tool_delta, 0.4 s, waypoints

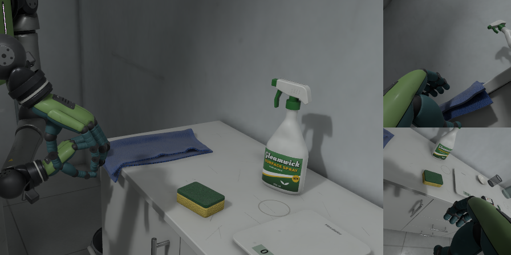R -195 340 710, 1 100 0, 98 -1 18, 50, tips 15 14 124, 21 79 125, 4 79 125, -12 80 122, -28 82 109. L -231 496 1043, 79 36 49, -31 93 -19, 64, tips 15 -7 124, 21 -86 126, 4 -87 126, -13 -87 122, -28 -88 109. Camera 497, 2 35 94, 100 -5 0

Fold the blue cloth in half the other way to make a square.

R500500500500500500501t500500500i500500500m500501500r500500500l500500500 L501497544499500500501t500500500m500500500r500501500l500500500
